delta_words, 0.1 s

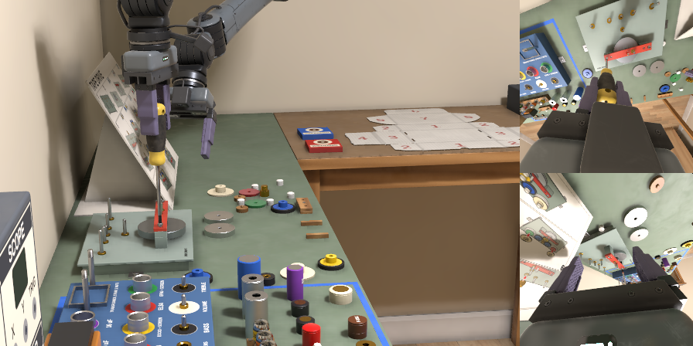R -159 399 1583, -12 84 -53, 97 -1 -22, 90. L -173 294 1337, 1 100 0, 35 -1 94, 31. Base. Camera 526, 0 27 96, 100 2 0

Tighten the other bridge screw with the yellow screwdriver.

R away 1 L down 4 near 1 cw 29 close 31
